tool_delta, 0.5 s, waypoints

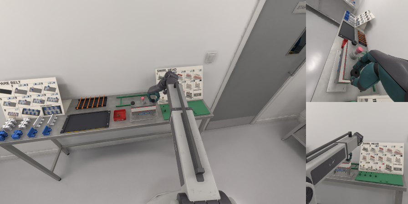R 1 623 690, 0 100 0, -96 0 27, 22, tips 15 28 122, 24 65 123, 6 66 123, -8 31 76, -18 32 68. Base. Head -12 43. Camera 786, 0 68 73, 100 0 0

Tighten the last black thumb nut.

R500501500500500585485t502517494i499492498m499491497r500498493l502498492 B500500500
